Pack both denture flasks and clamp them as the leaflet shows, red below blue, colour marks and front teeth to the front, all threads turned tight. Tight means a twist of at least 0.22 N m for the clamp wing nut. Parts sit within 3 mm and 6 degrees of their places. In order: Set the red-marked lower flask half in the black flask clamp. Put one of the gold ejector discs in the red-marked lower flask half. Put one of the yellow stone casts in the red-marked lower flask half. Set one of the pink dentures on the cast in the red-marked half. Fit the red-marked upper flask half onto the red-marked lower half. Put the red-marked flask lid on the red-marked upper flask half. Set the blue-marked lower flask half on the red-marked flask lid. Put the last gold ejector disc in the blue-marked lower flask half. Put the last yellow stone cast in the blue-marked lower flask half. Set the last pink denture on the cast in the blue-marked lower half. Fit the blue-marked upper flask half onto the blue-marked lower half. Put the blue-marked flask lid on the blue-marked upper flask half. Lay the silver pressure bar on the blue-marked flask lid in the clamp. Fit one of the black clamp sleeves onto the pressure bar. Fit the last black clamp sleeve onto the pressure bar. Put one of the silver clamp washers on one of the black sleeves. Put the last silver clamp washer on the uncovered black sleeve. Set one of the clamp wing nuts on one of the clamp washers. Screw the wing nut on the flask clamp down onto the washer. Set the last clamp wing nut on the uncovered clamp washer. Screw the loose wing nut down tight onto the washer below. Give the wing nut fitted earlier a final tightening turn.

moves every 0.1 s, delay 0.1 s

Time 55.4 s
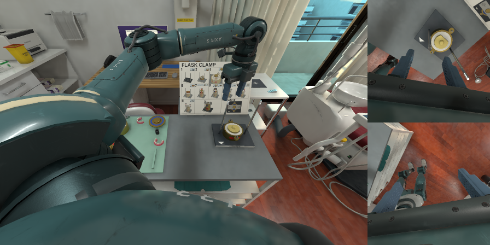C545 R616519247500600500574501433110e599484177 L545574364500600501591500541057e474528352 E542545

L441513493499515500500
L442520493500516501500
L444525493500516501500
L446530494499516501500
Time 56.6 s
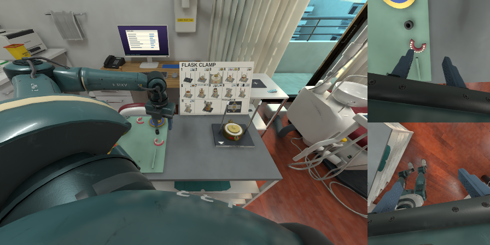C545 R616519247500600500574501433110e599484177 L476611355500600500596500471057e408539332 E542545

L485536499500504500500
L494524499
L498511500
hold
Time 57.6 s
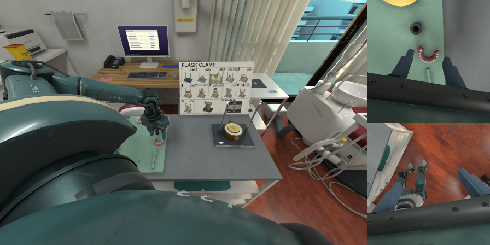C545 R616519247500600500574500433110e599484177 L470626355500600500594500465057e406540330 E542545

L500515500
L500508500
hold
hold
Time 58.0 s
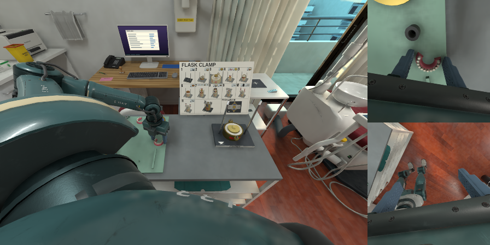C545 R616519247500600500574500433110e599484177 L470633355500600500593500465057e409541332 E542545

L500500499500500501491
hold
L500500500
hold
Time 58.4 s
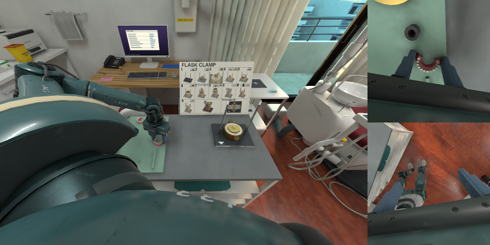C545 R616519247500600500574500433110e599484177 L470633355499600500593500464050e409541332 E542545

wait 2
L500487500
L501471500
L502455500
L507446501500499499500
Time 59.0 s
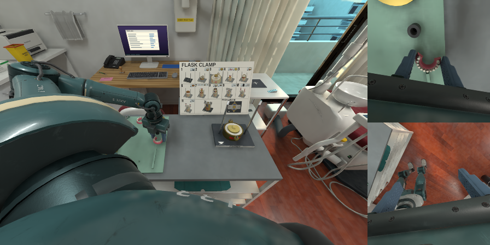C545 R616519247500600500574500433110e599484177 L471627355500600500594500465050e407540330 E542545

L520446503500497499500
L534451504500496500500
Re500500499 L546458506499495501500e533500530
L552464507499494500500e542497535
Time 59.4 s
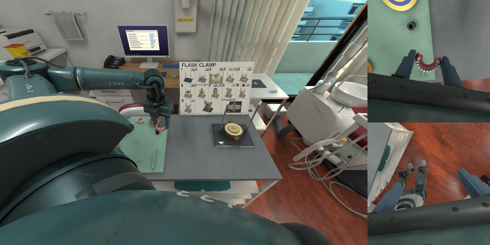C545 R616519247500600500574500433110e599484177 L479604356501600501595500468050e408539332 E542545

L554466508500493500500e547494532
L555467506500493500500e550493529
L555468506500494500500e553490525
L555470507500494500500e554489520
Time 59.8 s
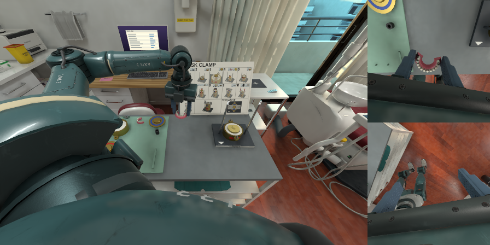C545 R616519247500600500574500433110e599484177 L502589359500600500597500477050e428537346 E542545

L557473508500494499500e555486515
L558477508500494500500e559489511
L560482508500494500500e561491506
L561489507500495499500e560490500
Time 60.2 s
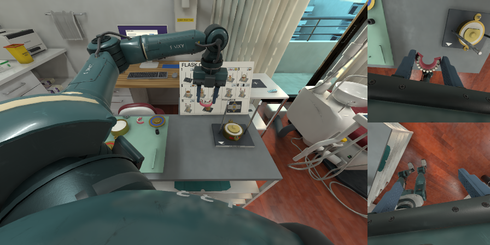C545 R616519247500600500574500433110e599484177 L526577363499600500599501487050e453531353 E542545

L562495508500495499500e563495495
L560501508500495500500e564499490
L551516507501496500500e552504487
L538532506501497499500
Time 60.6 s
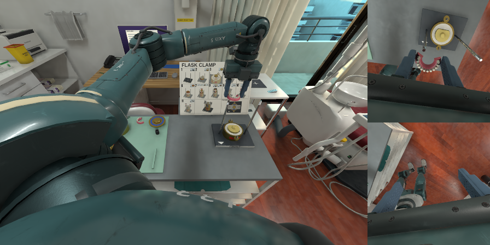C545 R616519247500600500574500433110e599484177 L553574366499600499600501495050e481529351 E542545

L521545505
L506555503
L499559502
L498557501501500500500
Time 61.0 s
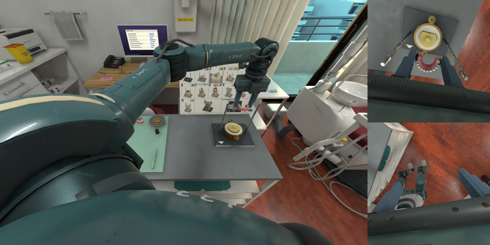C545 R616518247500600500574500433110e599484177 L564591368500600499600500497050e492536348 E542545

L499547501
L500536500
L500520500
hold
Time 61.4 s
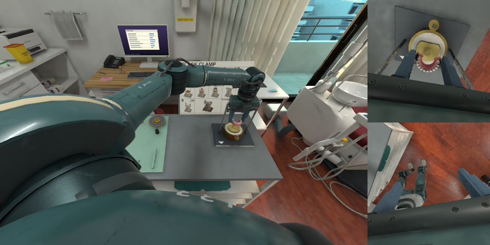C545 R616518247500600500574500433110e599484177 L564611368500600500600500497050e492546347 E542545

hold
hold
L500501500
L500504500
L500506500
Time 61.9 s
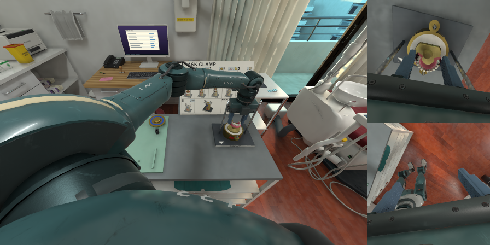C545 R616518247500600500574500433110e599484177 L564613368500600500600500497050e493547347 E542545

L500506500
L500505500
L500505499
L500505499
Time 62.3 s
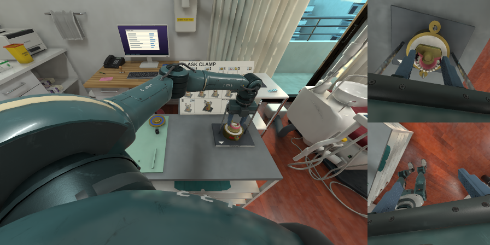C545 R616518247500600500574500433110e599484177 L564616368500600500600500497050e493548347 E542545

L500505500
L500506500
L500506500
L500504500
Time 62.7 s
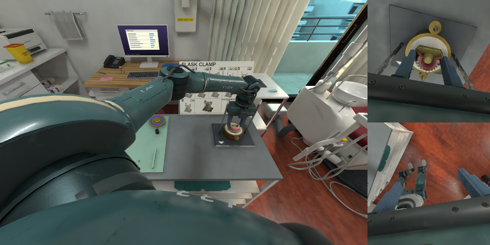C545 R616518247500600500574500433110e599484177 L564618368500600500600500497050e493549346 E542545

L500502500
L500500500
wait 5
L500500500500500500511
hold
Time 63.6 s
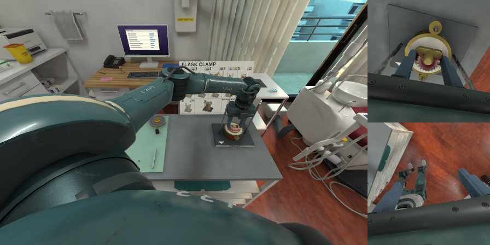C545 R616518247500600500574500433110e599484177 L564619368500600500600500497050e493550346 E542545

hold
hold
L500499500
L500490500500499499500
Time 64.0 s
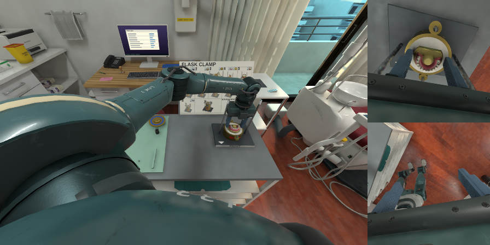C545 R616518247500600500574500433110e599484177 L564619368500600500600500497061e493550346 E542545

L500477501
L500461500
L500448500
L500440500
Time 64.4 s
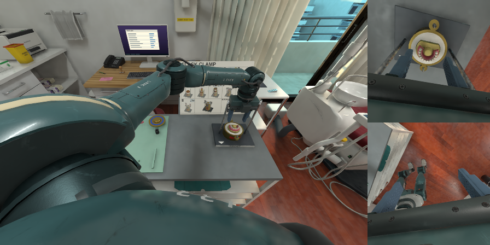C545 R616518247500600500574500433110e599484177 L564607368501600500600499498061e492545347 E542545

L500438499
L493441500
L483445501500499500540
L465464503500496500540
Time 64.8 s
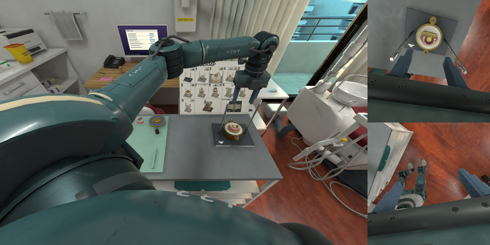C545 R616518247499600500574501433110e599484177 L561580368501600500600499498061e489533349 E542545

L448484505500493500540
L439498506499492501539
L436503505499492501500
L437505505499492500500
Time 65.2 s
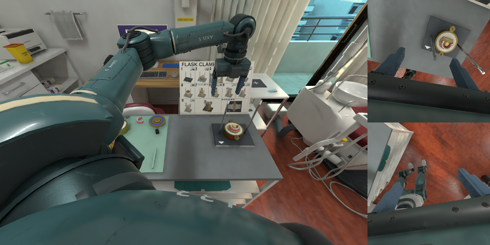C545 R616518247500600500574501433110e599484177 L539573369501600501600499508094e470529353 E542545

L438507505500491500500
L437510505500491501500
L437513505499491501500
L438514505499490501500
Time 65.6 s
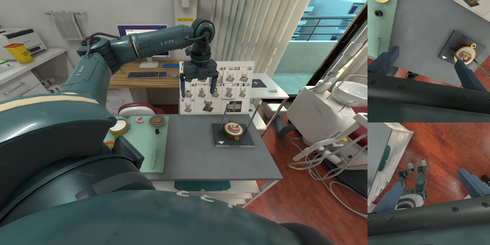C545 R616518247499600500574501433110e599484177 L512576371501600501598499521110e443532351 E542545

L438514505500490500500
L439514505500491500500
L439514505499491501500
L439514505499490501500
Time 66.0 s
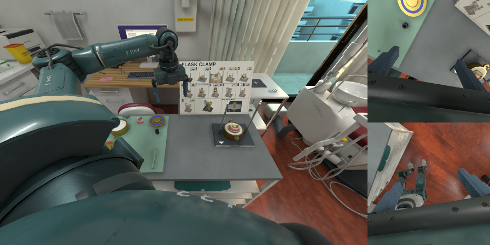C545 R616518247499600500574501433110e599484177 L485583374501600501594499535110e420536341 E542545

L439514505500490501500
L438514505500490500500
Re500500500 L439514505500490500500e471505467
L438514505500490501500
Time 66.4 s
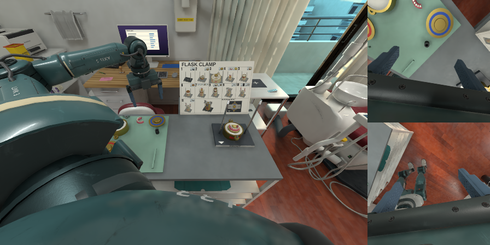C545 R616518247499600500574501433110e599484177 L458589376501600500587499549110e404538327 E542545

L439513505500491501500
L439513505500491501500
L439514505500490500500
L439514505500490500500e490503479
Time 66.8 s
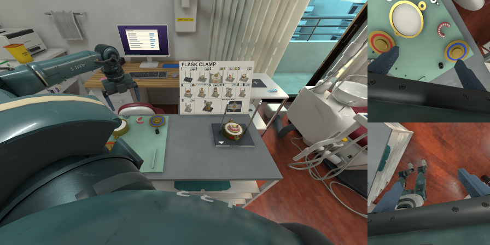C545 R616518247500600500574501433110e599484177 L431595378501600500579500561110e394539314 E542545

L439513504500490501500e492504483
L439514504500490501500e495504488
L439514505501491500500
L439513505501491500500
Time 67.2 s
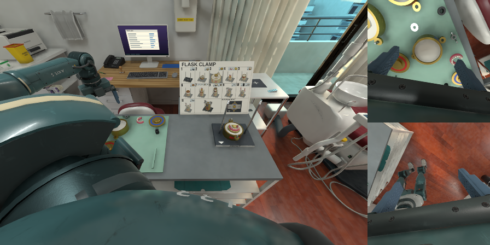C545 R616519247500600500574501433110e599484177 L404601380501600500569500572110e391540306 E542545

L439514505500490501500
L444520505500491501500
L450526504500492501500
L465529504501494501500e508508516
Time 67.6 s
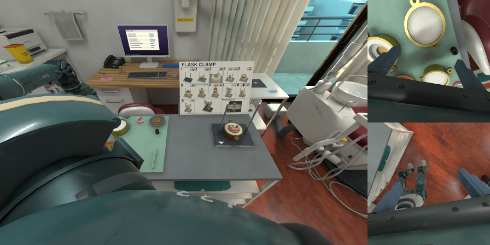C545 R616519247500600500574501433110e599484177 L379609381501600500558500581110e392540308 E542545

L483529503501497500500e507510514
L495520502
hold
hold
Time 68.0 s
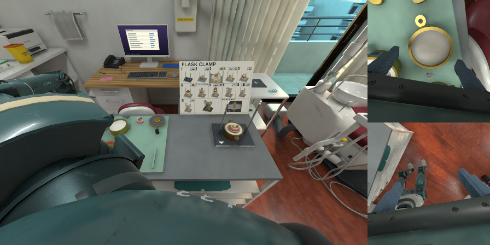C545 R616518247500600500574500433110e599484177 L371619382501600500555499583110e395543313 E542545

hold
hold
L499509502
L498517504500500501500
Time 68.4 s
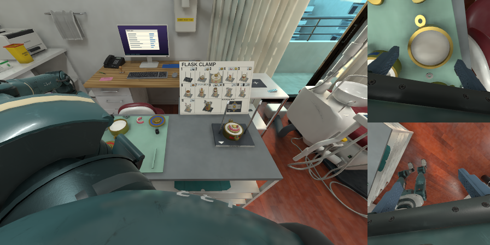C545 R616518247500600500574500433110e599484177 L371619382501600500555499583110e395543314 E542545

L498516504
L499513502
L500511501
L500509500
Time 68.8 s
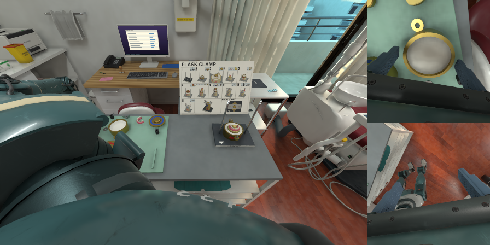C545 R616518247500600500574500433110e599484177 L371626383500600500555500583110e397544318 E542545

L500506500
hold
hold
L500499500500500500478
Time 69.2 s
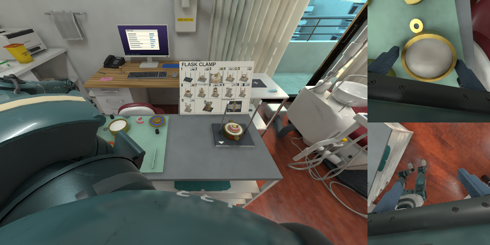C545 R616518247500600500574500433110e599484177 L371628383500600500555500583110e398545319 E542545

L500500500
hold
hold
hold
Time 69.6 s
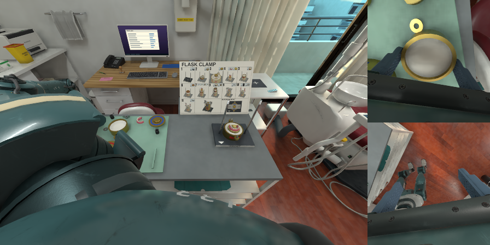C545 R616518247500600500574500433110e599484177 L371628383500600500555500583097e398545319 E542545

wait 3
L500486500
L500470500
L500453500
L502440499e489493485
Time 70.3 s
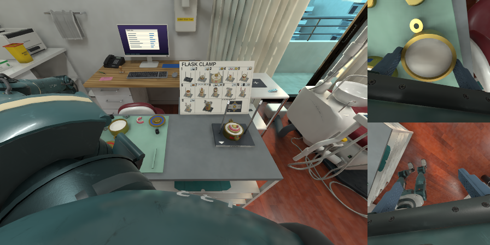C545 R616518247500600500574500433110e599484177 L371623383500600500555500583097e397543316 E542545

L514439498500503499500e490495483
L528445498500507499500
L545461497500511500500
L559475495500514500500
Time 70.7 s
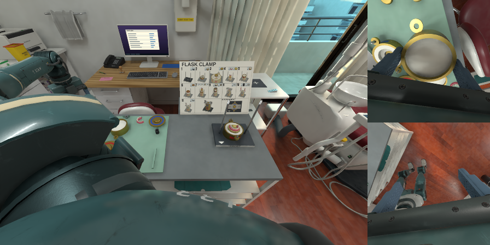C545 R616518247500600500574500433110e599484177 L376598383500600500559500581097e392540309 E542545

L565483494500516499500
L566484494500517499500e501501502
L566484494500516499500e503503507
L567484495500516499500e505500512
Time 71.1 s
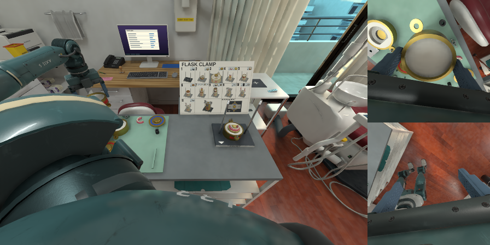C545 R616518247500600500574500433110e599484177 L402590380499600500576501565097e391539306 E542545

L567484494500517499500e509500518
L567484494499517499500
L566484494500516499500
L566484494500516499500
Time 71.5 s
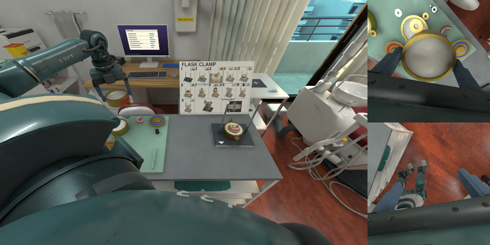C545 R616518247500600500574500433110e599484177 L430583378499600500589501545097e394539313 E542545

L566484494500516499500
L566484494500516499500
L565484493499516500500
L564484494500517500500
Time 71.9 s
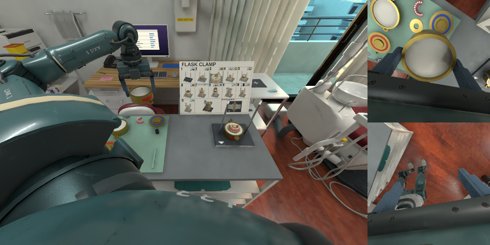C545 R616518247500600500574500433110e599484177 L459577375500600500598500522097e404537327 E542545

L565484494500517499500
L565483494500516499500e545492531
L564483494500515499500e548489528
L563484493501516500500
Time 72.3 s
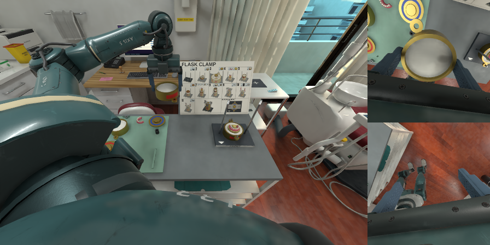C545 R616518247500600500574500433110e599484177 L487571373500600500600500497097e422535342 E542545

L564485493500516500500
L565485494500515499500
L564488494500514499500
L564490493501514499500
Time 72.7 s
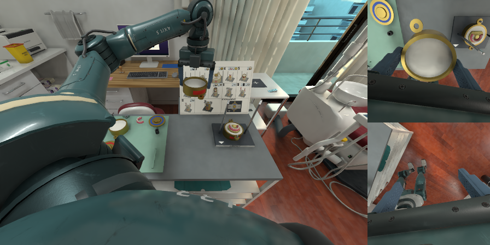C545 R616518247500600500574500433110e599484177 L515565371500600499596500474097e446530351 E542545

L564493493501514500500
L565495494500513500500
L566497494500512500500
L563501494500511499500
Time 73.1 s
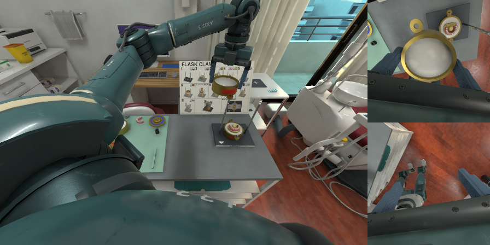C545 R616518247500600500574500433110e599484177 L544562368499600499589500454097e473527352 E542545

L544520496501507499500
L521542499501503499500
L506555502
L499557503
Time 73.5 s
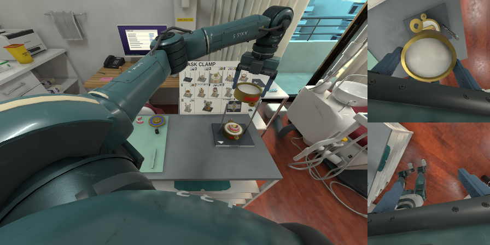C545 R616518247500600500574500433110e599484177 L563572366500600500583500444097e492530347 E542545

L498557501500500500500
L499556500
L498549500
L498538500
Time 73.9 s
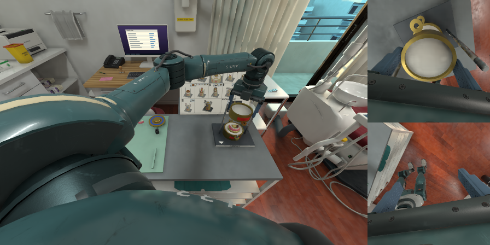C545 R616518247500600500574500433110e599484177 L564597366500600499583500444097e491543348 E542545

L499521500501500500500
L500506500
hold
hold
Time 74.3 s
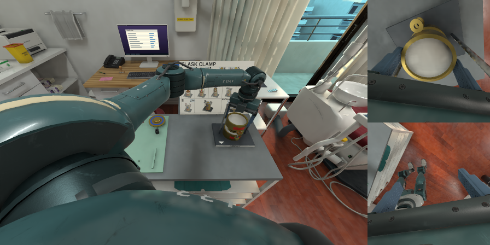C545 R616518247500600500574500433110e599484177 L564609366500600500582500443097e491548347 E542545

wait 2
L500499499
L500501499
L500503499500501500500
L500503500
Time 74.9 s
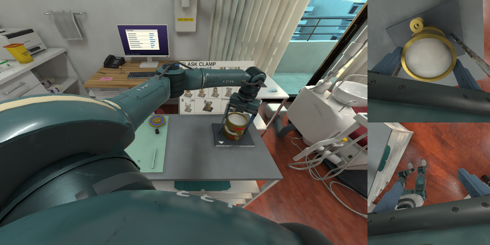C545 R616518247500600500574500433110e599484177 L564609366500600500583500444097e491548347 E542545

L500503500
L500503499
L500504499
L500503500
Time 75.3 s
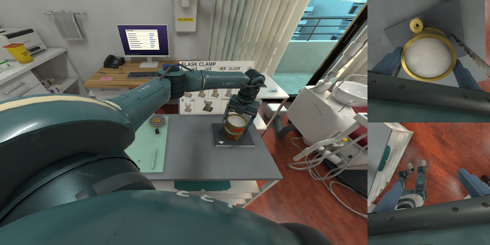C545 R616518247500600500574500433110e599484177 L564612366500600500582500443097e491549347 E542545

L500503500
L500503500
L500503500
L500503500
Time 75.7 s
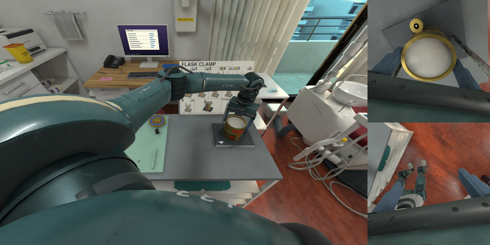C545 R616518247500600500574500433110e599484177 L564614366500600500582500443097e492550347 E542545

L500503499
L500504499
L500502500
L500500500
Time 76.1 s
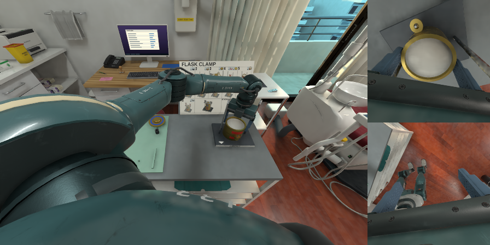C545 R616518247500600500574500433110e599484177 L564617366500600500582500443097e492551346 E542545

hold
hold
L500498500
hold
hold
hold
L500500500500500500510
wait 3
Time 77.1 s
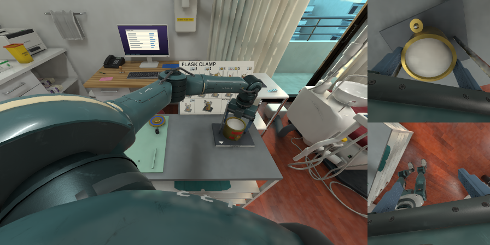C545 R616518247500600500574500433110e599484177 L564617366500600500582500443097e492552346 E542545

hold
hold
hold
hold
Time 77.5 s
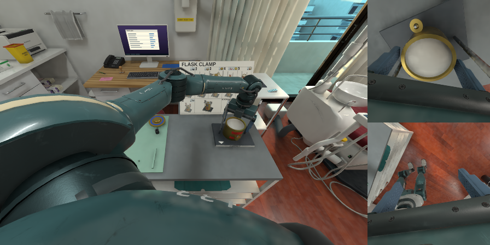C545 R616518247500600500574500433110e599484177 L564617366500600500582500443107e492552346 E542545

L500497500
L500486500
L500472500
L500456500
L500443500
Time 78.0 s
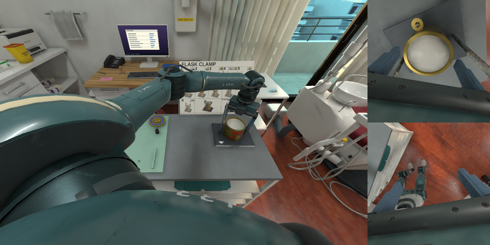C545 R616518247500600500574500433110e599484177 L564610366500600500582500443107e491549347 E542545

L500438499
L496439499
L484446497
L468458495499501500460
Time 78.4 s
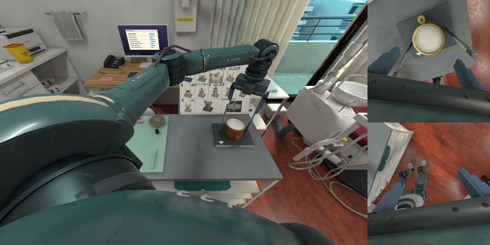C545 R616518247500600500574500433110e599484177 L563585366500600500582500443107e490537348 E542545

L452477493499502500460
L440495491500501500460
L436504490500501501460
L437507490499501501467
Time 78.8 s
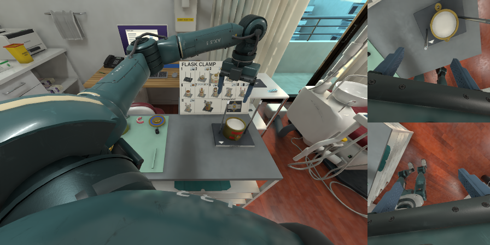C545 R616518247499600500574501433110e599484177 L544573363501600501581500441087e470533353 E542545

L438510490499501501500
L438514490
L439517490500501500500
L439519490500502500500
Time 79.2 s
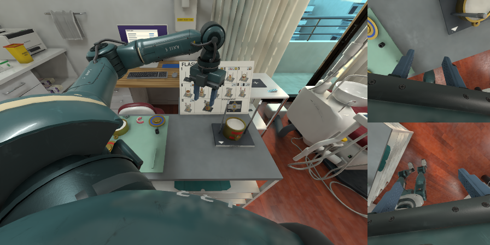C545 R616518247499600500574501433110e599484177 L517577358500600501580500440054e443536351 E542545

L439520490499502501500
L439521490
L440521491499501501500
L440520491500502500500
